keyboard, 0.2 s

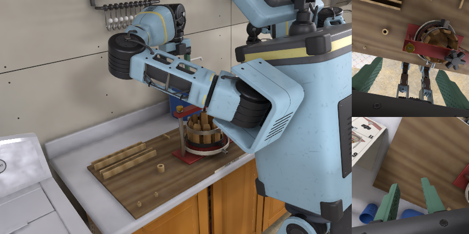R 346 414 1377, 0 100 -1, -17 -1 -98, 37. L -19 296 1032, 0 100 1, 79 -1 62, 90. Base. Camera 679, -3 42 91, 100 8 0

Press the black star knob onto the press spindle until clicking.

L> a30 f8 s24
